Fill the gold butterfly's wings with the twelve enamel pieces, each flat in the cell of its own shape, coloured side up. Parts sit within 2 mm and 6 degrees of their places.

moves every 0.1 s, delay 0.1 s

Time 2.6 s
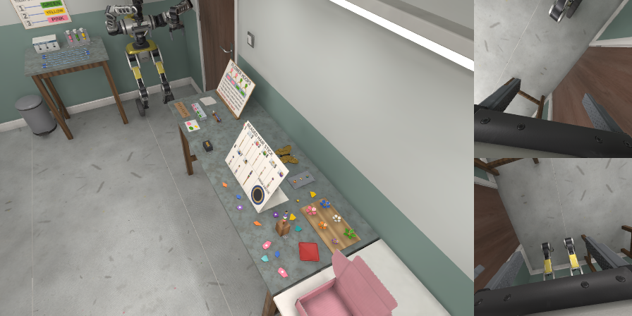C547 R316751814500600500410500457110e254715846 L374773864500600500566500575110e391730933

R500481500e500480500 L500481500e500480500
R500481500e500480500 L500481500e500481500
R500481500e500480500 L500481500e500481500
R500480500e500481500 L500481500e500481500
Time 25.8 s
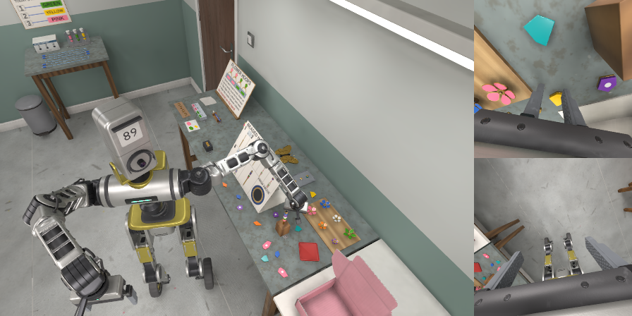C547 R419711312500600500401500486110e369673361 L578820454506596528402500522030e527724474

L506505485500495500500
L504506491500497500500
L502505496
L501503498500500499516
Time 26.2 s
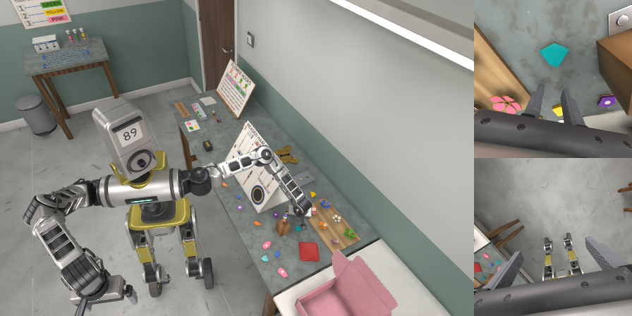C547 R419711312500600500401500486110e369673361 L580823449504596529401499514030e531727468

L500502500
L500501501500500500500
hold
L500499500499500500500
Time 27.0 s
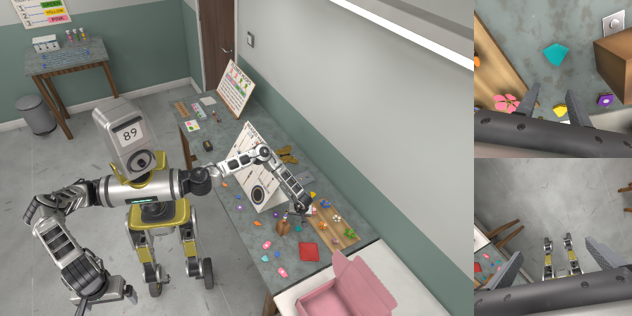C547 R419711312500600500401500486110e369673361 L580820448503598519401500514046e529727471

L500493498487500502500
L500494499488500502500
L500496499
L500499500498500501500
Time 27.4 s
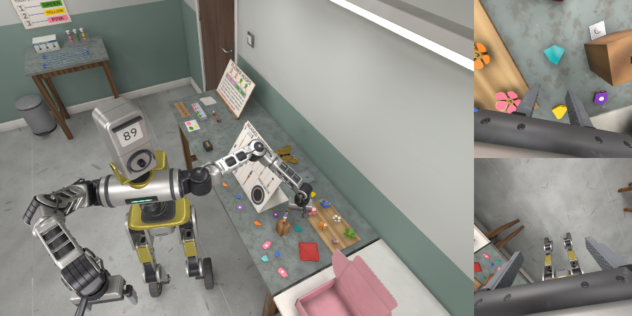C547 R419711312500600500401500486110e369673361 L580817448500600500401500514046e524729478

hold
hold
L495501510505503499500e498498503
L490503521511507498500e495492506
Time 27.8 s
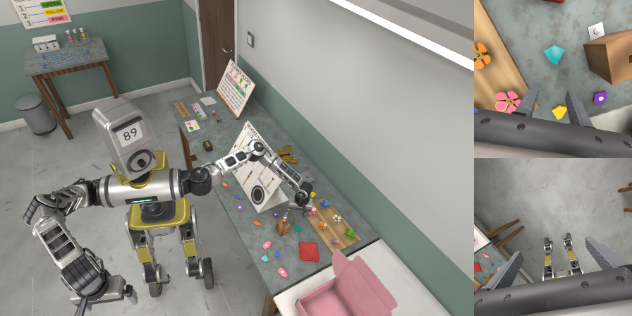C547 R419711312500600500401500486110e369673361 L580817448500600501401500515046e524729478

L490504526513509497500e495489506
L494503527513509496500
L498503528513509496500
L500503526511508497500
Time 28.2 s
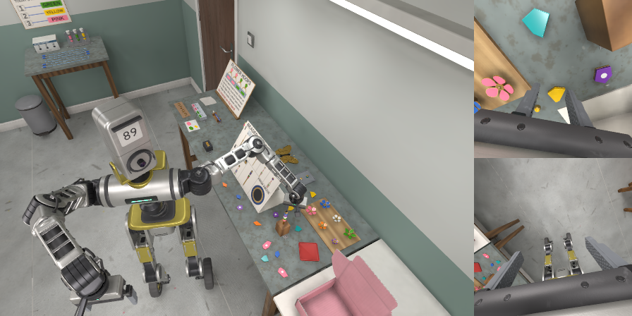C547 R419711312500600500401500486110e369673361 L576818461507597522405500530046e522724480

L501507515506504498500
L500510505502501499500
L500510500
L500507500
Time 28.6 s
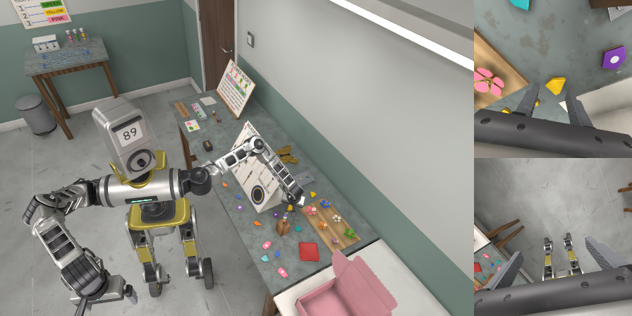C547 R419711312500600500401500486110e369673361 L576822465510596527406500533046e523723479

L500504500e500506500
L500502500
L500501500
hold
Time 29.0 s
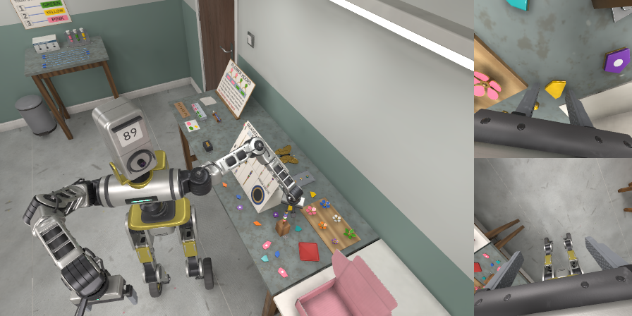C547 R419711312500600500401500486110e369673361 L576823465509596527406500533046e523725479

L500500500500500500479
hold
L500500500
hold
hold
L500500500500500500494
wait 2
L500497499
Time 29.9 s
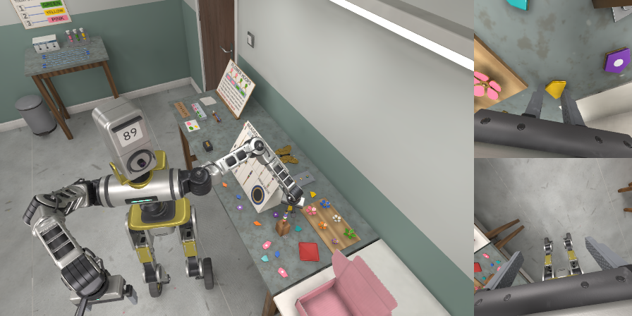C547 R419711312500600500401500486110e369673361 L576823465509596527406500533029e523725479

L500494497
L500493491500497500500
L500494483500494500500
L501497477501493500500
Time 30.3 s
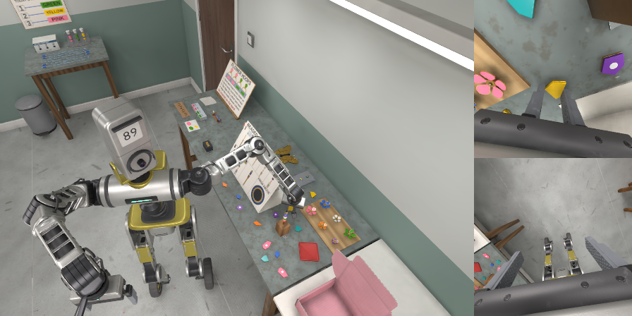C547 R419711312500600500401500486110e369673361 L576821461508596527404500529029e524724478

L503499474501492500500
L506500475500491500500
L508502479500492500500e510509484
L507505485500495500500e508507486
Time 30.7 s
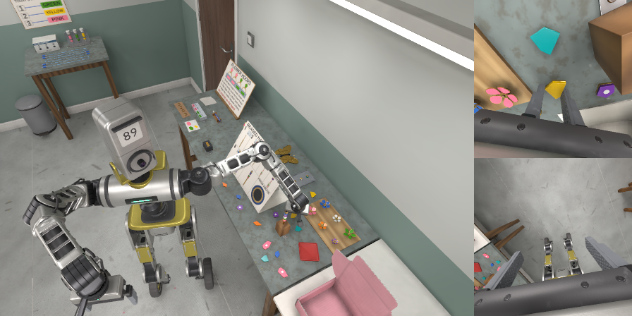C547 R419711312500600500401500486110e369673361 L578821452505596529402500518029e529725472

L505506491500497500500e506505489
L502505496
L500504499499500500518
hold
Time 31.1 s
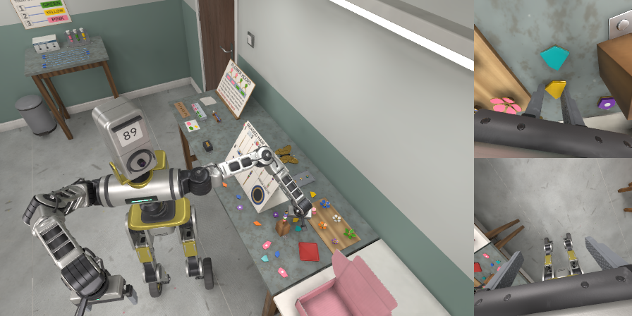C547 R419711312500600500401500486110e369673361 L580823448504596529401499514034e531728467

hold
hold
L500499500
L500494499496500501500
L500489499490500501500
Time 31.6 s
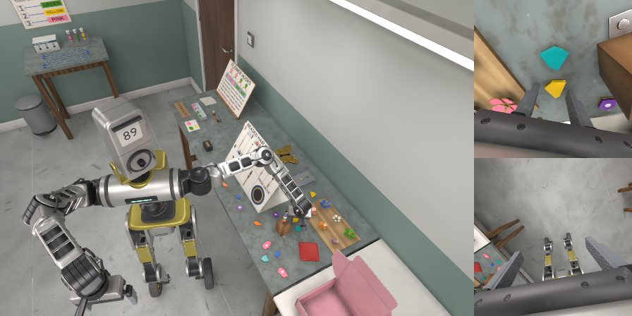C547 R419711312500600500401500486110e369673361 L580823448504596529401500514047e531728467

L500489499487500502500
L500490499486500502500
L500492498486500502500
L499494499488500502500
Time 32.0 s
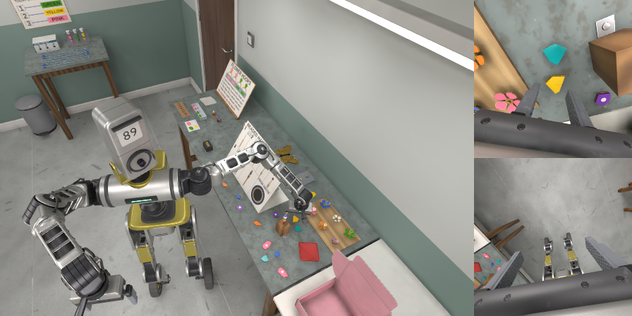C547 R419711312500600500401500486110e369673361 L580818448502599511401500514047e526728475

L500497500493500501500
hold
hold
hold
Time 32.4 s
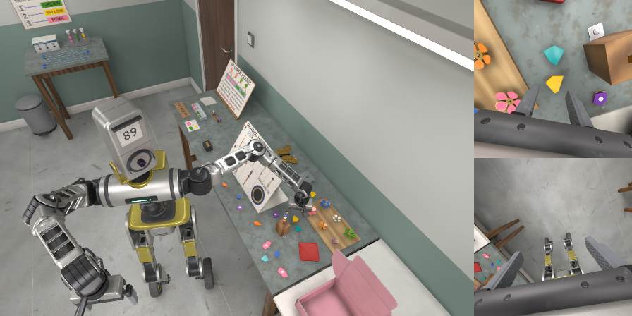C547 R419711312500600500401500486110e369673361 L580817447500600499401500514047e523729478

L500506499
L500513499500501501493
L500514499e502509496
L500512499
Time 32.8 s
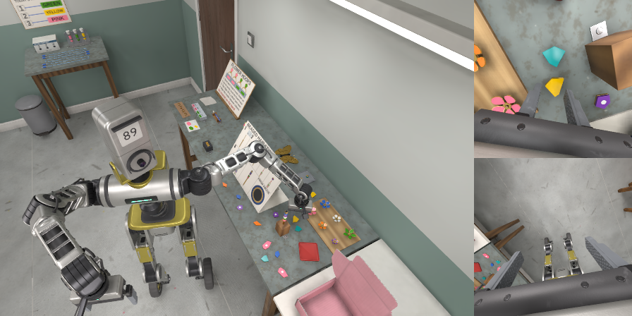C547 R419711312500600500401500486110e369673361 L580820447499600500401499515040e524731477

L500507500
L500503500
hold
hold
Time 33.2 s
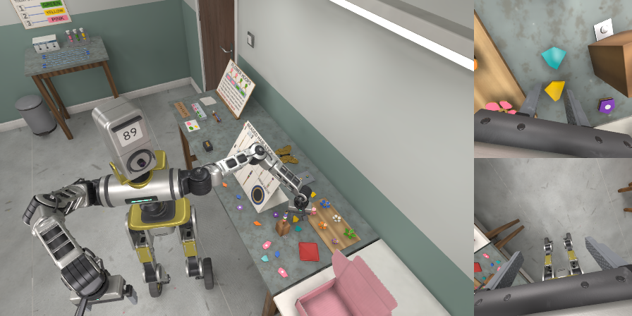C547 R419711312500600500401500486110e369673361 L580823447499600500401499515040e525733476

L500500500500500500486
hold
hold
L500500500500500500494
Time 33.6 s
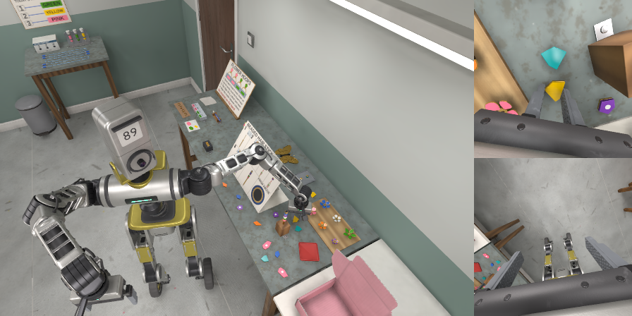C547 R419711312500600500401500486110e369673361 L580823447499600500401499515029e525733476

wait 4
L500488499500497500500
L501474498500491500500
L502465497500482500500e497486506
L503461496500474500500e495487507
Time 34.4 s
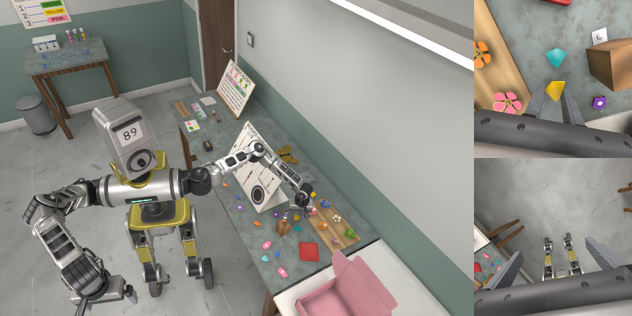C547 R419711312500600500401500486110e369673361 L581816446499600499400500505029e524730477

L503462495501470500500e497486505
L503464494501469500500e499488503
L503467494500468500500
L503469495500468500500
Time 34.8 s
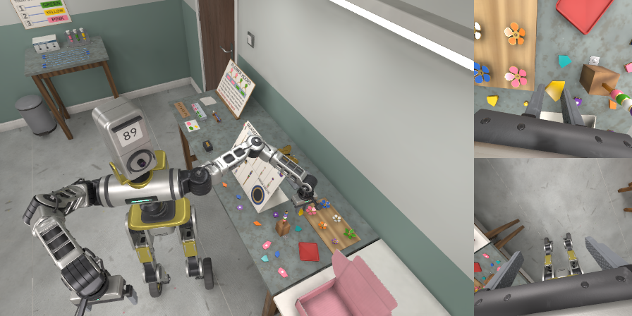C547 R419711312500600500401500486110e369673361 L582799444500600500408500460029e522724480

L502470495500469501500
L502470495500469501500
L503470495500469500500e500493499
L503470495500469500500e501494498
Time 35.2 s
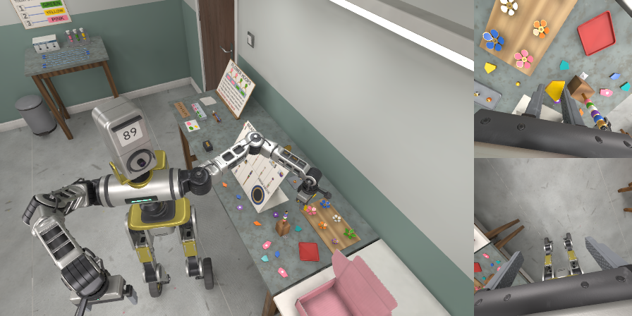C547 R419711312500600500401500486110e369673361 L583785442500600500437499422029e522719479

L503470495501469500500e503493496
L503469494501469500500
L503468494500469500500
L504466494500469500500
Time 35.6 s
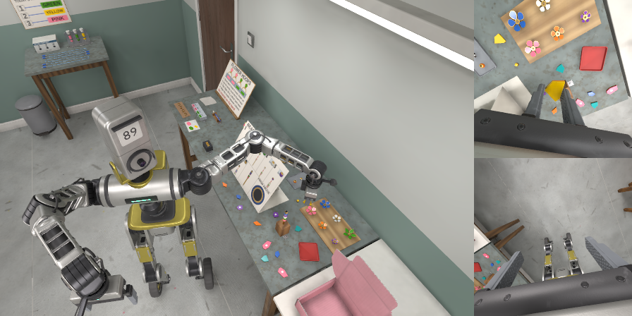C547 R419711312500600500401500486110e369673361 L584771440500600500480500402029e523715478

L504464494500470500500
L504464493500472500500
L503469494500480500500
L502477496500488500500e504496493
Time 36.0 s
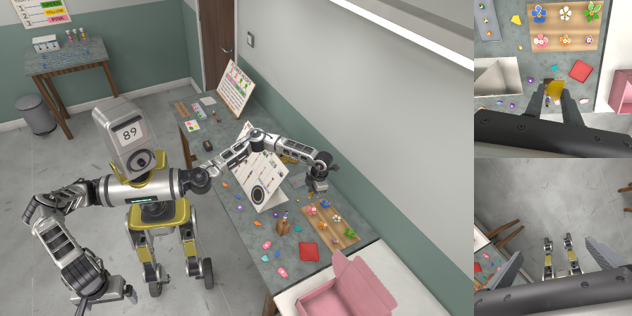C547 R419711312500600500401500486110e369673361 L586755437500600500523500403029e525710475

L501488498500494500500
hold
hold
L500500500
B499500500
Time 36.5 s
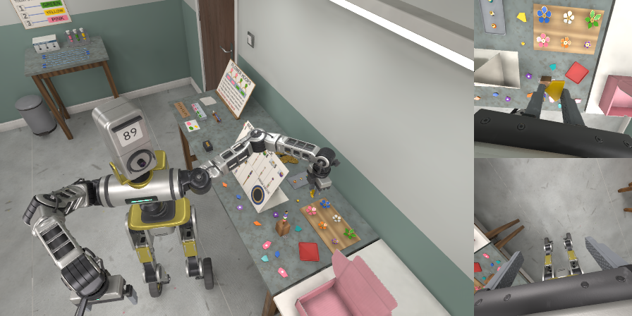C547 R419711312500600500401500486110e369673361 L586751436500600500531500405029e526709473

B495500503
B486500507
B476500512
B466499517
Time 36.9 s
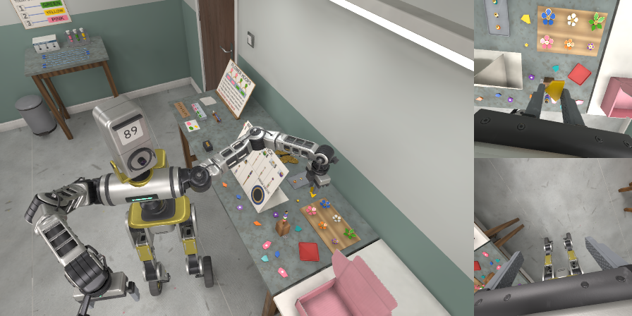C547 R421712316500600500401500485110e370673363 L586751442500600500532500405029e525709477

B458499521
L500500502 B451499525
B445499528
R501499501 B439498531
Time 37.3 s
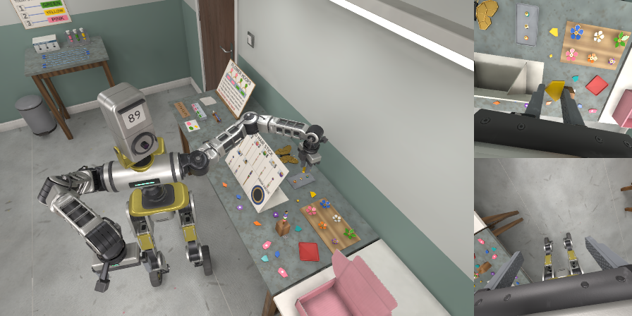C547 R425711336500600500403500478110e371673379 L581751474500600500538500408029e519709501

B436498533
L499499501 B434498534
B434498534
B434498534
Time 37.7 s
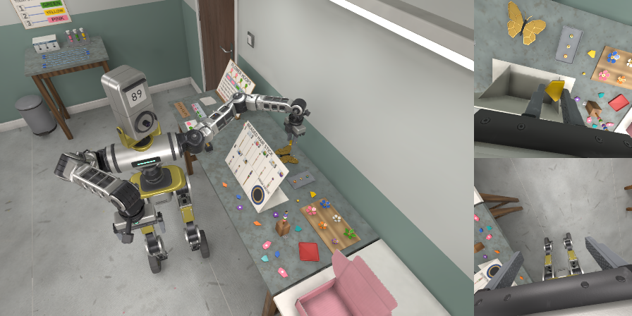C547 R430711367500600500405500468110e372673403 L571751520500600500548500412029e506709540

B436498533
B440498530
B446498527
B452499525
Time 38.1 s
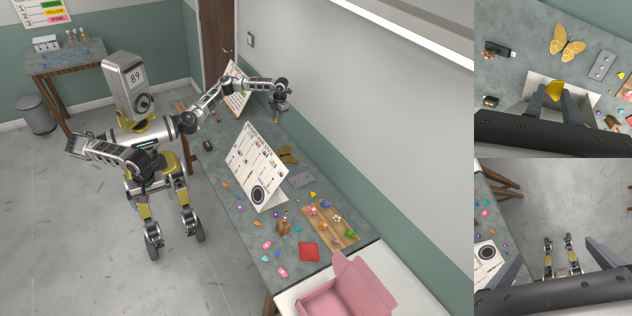C547 R431711397500600500409500459110e370673427 L556751563500600499556499417029e489709577

B460499521
B468500517
R499501498 L501500498 B477500512
B486500507
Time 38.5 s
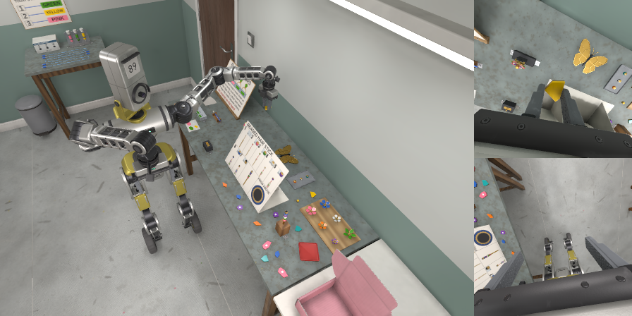C547 R430711416500600500412500453110e366673444 L544751590500600499561499421029e475709603

B496500503
R501501499 B507500504
B518500508
L501500498 B528500513
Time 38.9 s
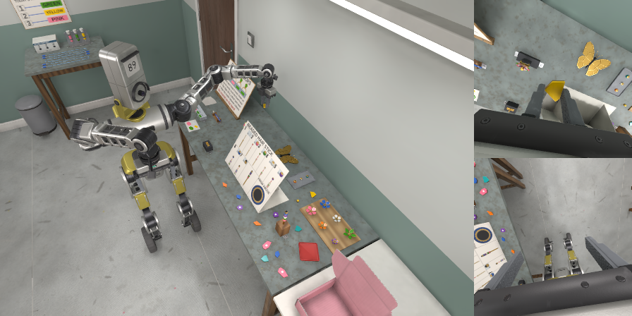C547 R432711416500600500412500452110e367673444 L544751591500600500562500422029e474709604

B536501519
B544501523
L500500501 B552501527
B558501530
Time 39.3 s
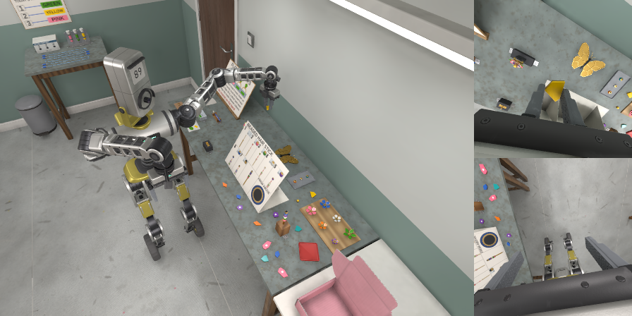C547 R447711404500600500416500446110e379673431 L549751586500600500567500426029e478709596

R501501499 B562502532
B565502533
B566502534
B565502534
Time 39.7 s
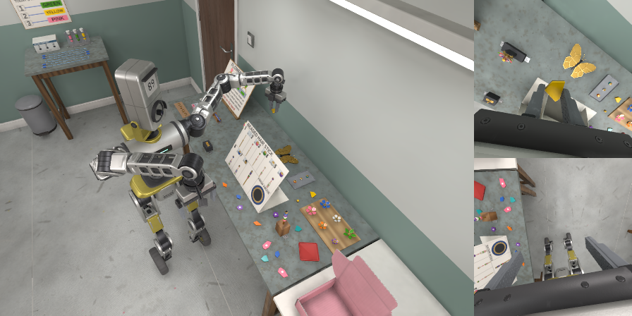C547 R474711388500600500421500438110e403673408 L557751578500600500574500433029e484709582

B563502532
B559502530
B554502528
B547501525
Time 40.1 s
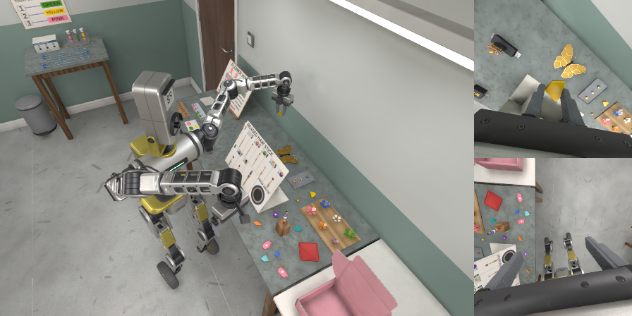C547 R502711374500600500428500431110e430673387 L565751572500600500580500440029e493709568

B539501520
B530501515
R499499500 L500500500 B520500510
B510500505
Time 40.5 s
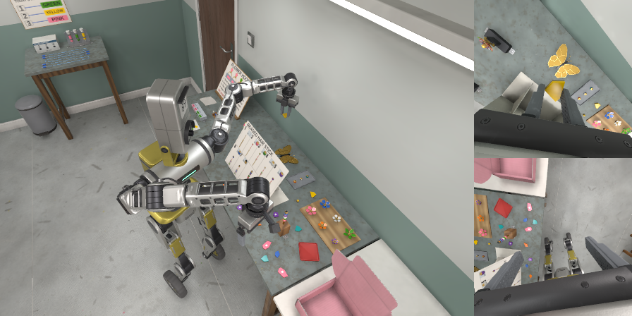C547 R519711367500600500432500427110e448673375 L571751569500600500584500445029e500709560

hold
hold
hold
hold
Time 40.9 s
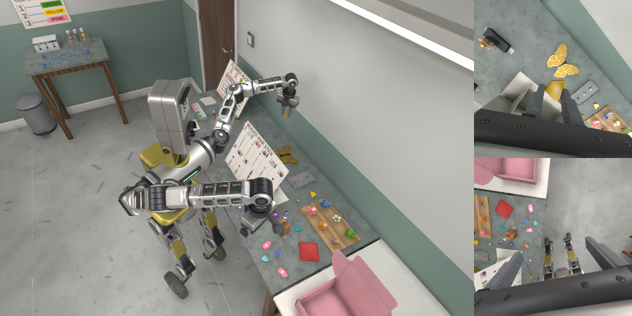C547 R520711367500600500432500426110e450673373 L571751569500600500584500445029e501709559

L501502499
L502511500
L503522500500501500500
L506536500500502500500
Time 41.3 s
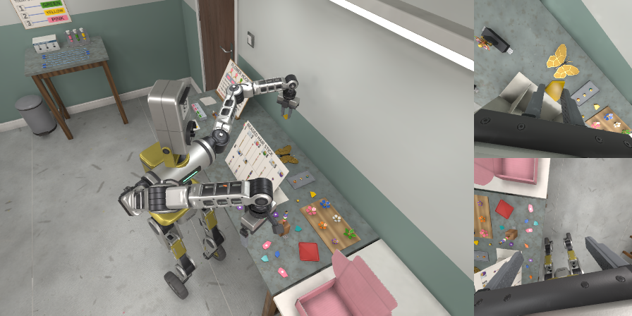C547 R520711367500600500432500426110e450673373 L572754569500600500584500445029e501709559

L508547499500502500500
L509553499500503500500
L510555500500503499500e510516499
L510555500500503499500e513518498
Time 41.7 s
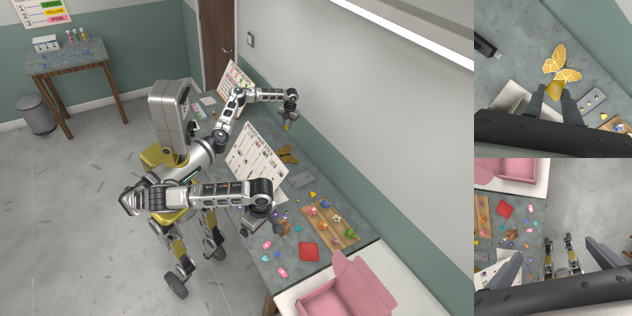C547 R520711367500600500432500426110e450673373 L576779568500600499581500442029e505716559

L509555500500503499500e516516496
L509555499501504499500e520512493
L508553499501503500500e521515492
L507547499500502500500
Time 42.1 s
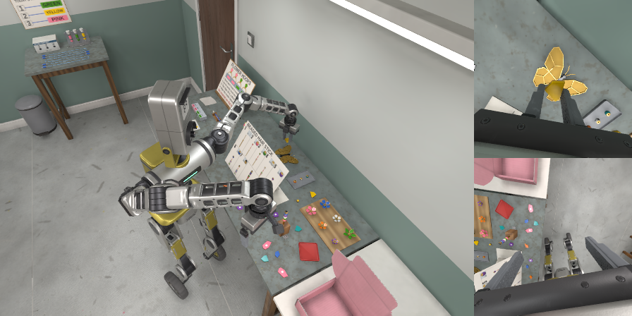C547 R520711367500600500432500426110e451674373 L580801568500600500578500438029e511721557

L506540499500502499500
L503531500
L501522500
L499512500
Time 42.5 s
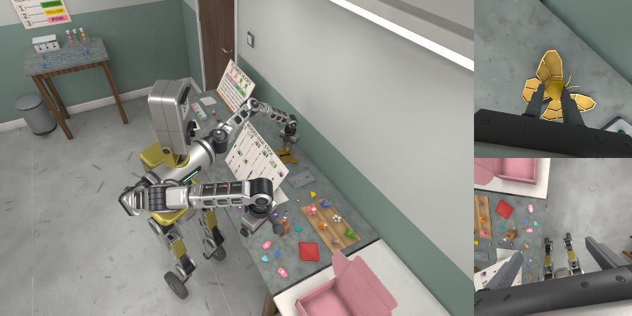C547 R520711367500600500432500426110e450673373 L582817568501600500577499436029e520726552

hold
hold
hold
L499502500
L499504500
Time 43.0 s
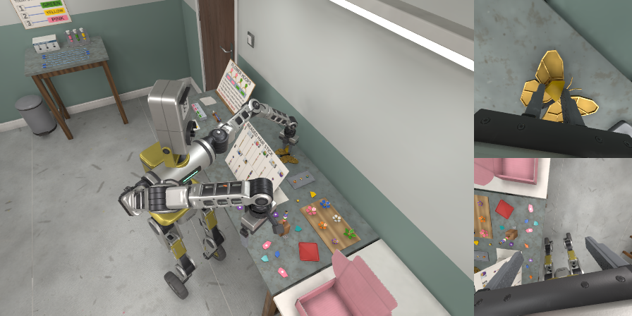C547 R520711367500600500432500426110e450673373 L582819568501600500577499436029e521726551

L499504500
L498504500
L499505499
L499505498
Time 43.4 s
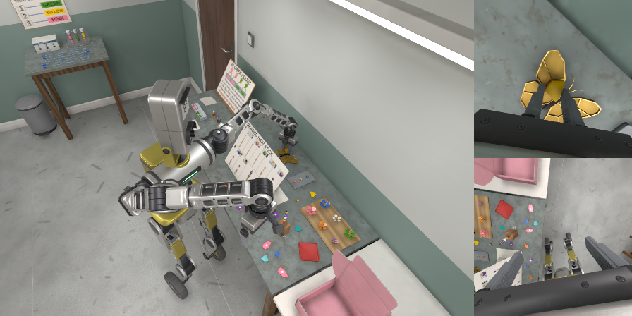C547 R520711367500600500432500426110e450673373 L581821568501600500577499436029e522727551

L500504499
hold
L500502500
hold
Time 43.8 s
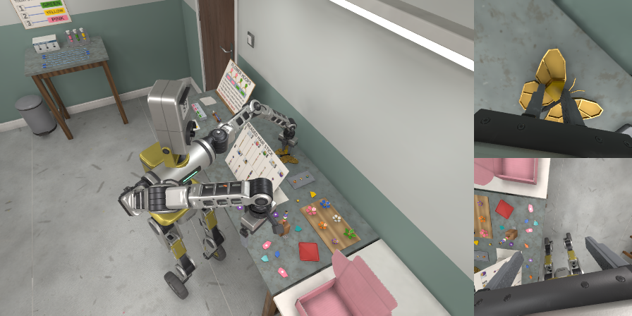C547 R520711367500600500432500426110e450673373 L581822568501600500577499436029e523727551

hold
L500501500
L500499500
hold
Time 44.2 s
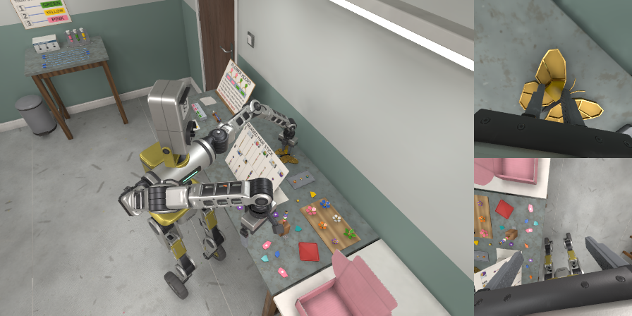C547 R520711367500600500432500426110e450673373 L581822568501600500577499436029e523727551

hold
L500500500501500499500
L500501500502500498500
L500502500503500498500
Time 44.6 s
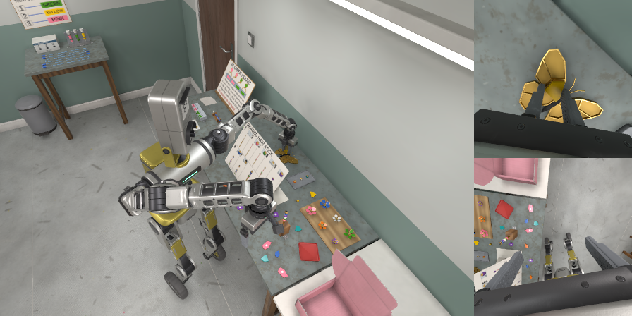C547 R520711367500600500432500426110e450673373 L581822568502600501577499436029e522727551

L500502500503500498500
hold
L501500500500500499500
hold
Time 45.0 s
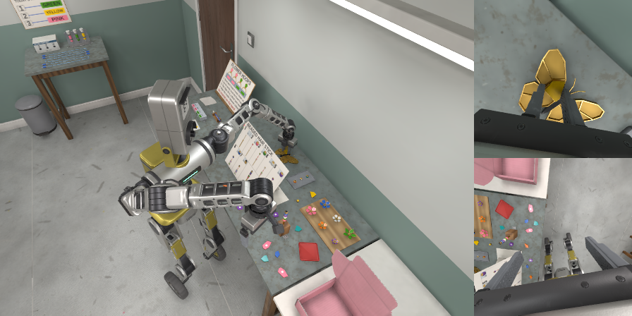C547 R520711367500600500432500426110e450673373 L581822568504600504577500436029e521726552

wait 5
L501500499
hold
hold
L501500499500500500510
L501500499500500500505
hold
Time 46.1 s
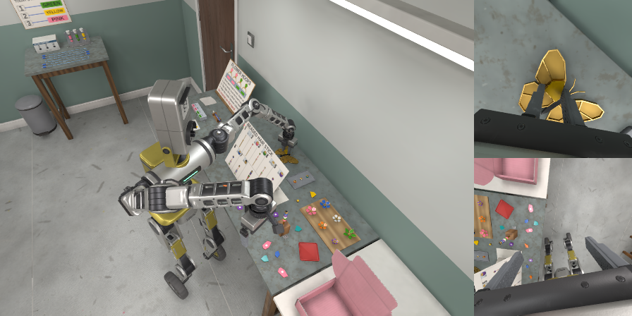C547 R520711367500600500432500426110e450673373 L581822568504600504577500436035e521726552

hold
hold
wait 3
L499500501
hold
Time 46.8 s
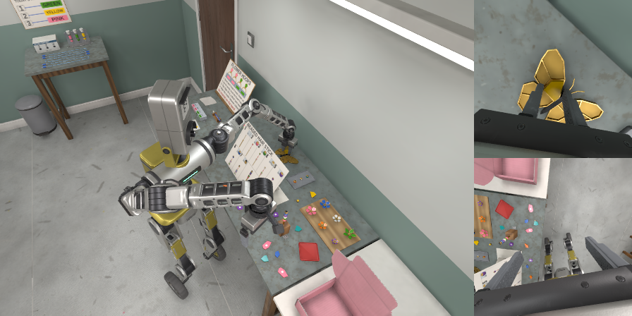C547 R520711367500600500432500426110e450673373 L581822567504600504577499436034e521726552

hold
hold
L500489497500501500500
L501476492
L503468480500503500500e486493508
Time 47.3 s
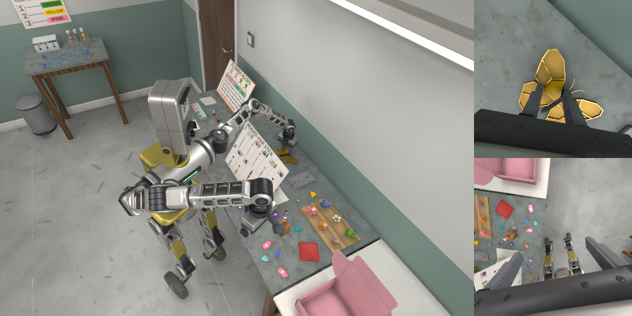C547 R520711367500600500432500426110e450673373 L581820567504600504576499436034e520725552

L507465466499505501500e489494505
L510468455499505501500
L510474449499506501514
L510479445499507501500
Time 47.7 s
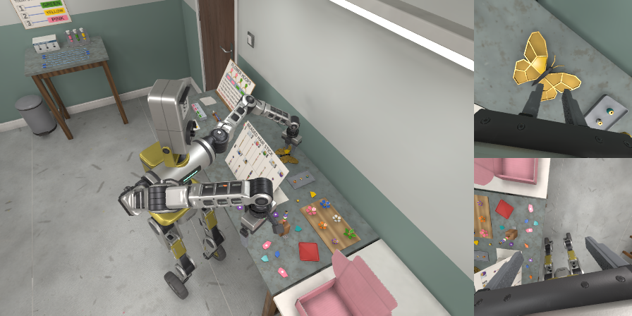C547 R520711367500600500432500426110e450673373 L584806554504600503573499431034e516722555

L510481444499508502500
L510483444499508502500
L509485443499507501500
L507487442499507501500
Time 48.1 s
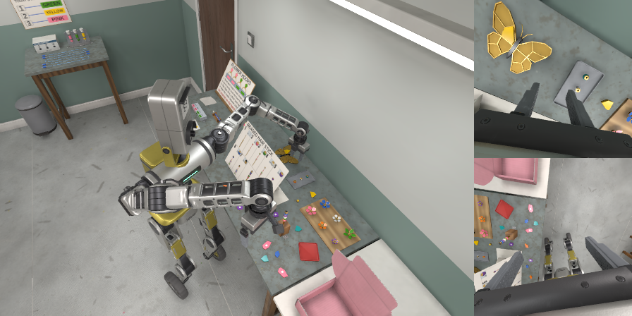C547 R520711367500600500432500426110e450673373 L589797529502600502564500423048e522722551

L505488442499507501500
L502490442499507501500
L500492441499506501500
L498494441499504501500
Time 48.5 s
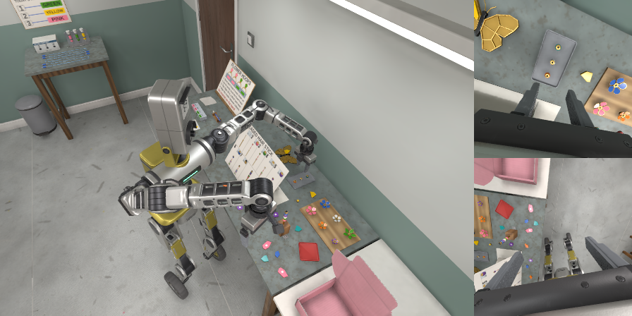C547 R520711367500600500432500426110e450673373 L592792503501600501555500417048e532724543

L496496441500503501500
L493498442
L491501442
L489503442e521503465
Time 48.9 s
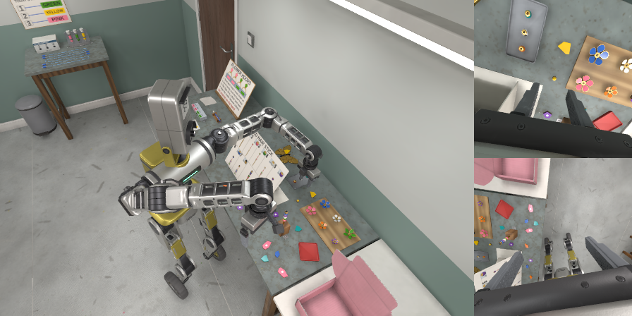C547 R520711367500600500432500426110e450673373 L590790477500600501551500414048e543727531

L488505443e519500463
L488507443e517503460
L487512445
L489518453
